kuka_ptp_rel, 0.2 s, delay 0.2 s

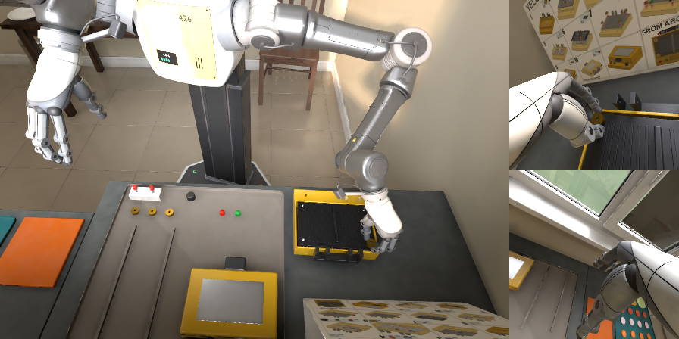R joints 106 40 -67 98 -104 94 -100, 561 38 442, 0 0 -100, 100 0 0, 104, tips 9 -10 133, 25 112 135, 7 113 135, -11 113 131. L joints -30 83 -7 116 24 -56 96, 399 656 66, 0 1 -100, -64 -77 -1, 16, tips 16 -33 134, 26 -67 135, 7 -64 135, -11 -46 60. Torso joints 722. Base. Camera 857 467 836, -61 -20 -77, -30 95 0

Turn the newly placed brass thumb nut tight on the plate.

L: PTP_REL {A1 -0.05, A2 0.00, A3 0.03, A4 -0.01, A5 0.00, A6 0.05, A7 0.00}
L: GRIP(24.2)
L: SET_thumb({thumb_x -0.8, thumb_y 3.5, thumb_z 0.2})
L: SET_index({index_x 0.0, index_y -3.7, index_z 0.1})
L: SET_middle({middle_x 0.0, middle_y -4.8, middle_z 0.2})
L: SET_ring({ring_x 0.0, ring_y 0.9, ring_z 2.1})
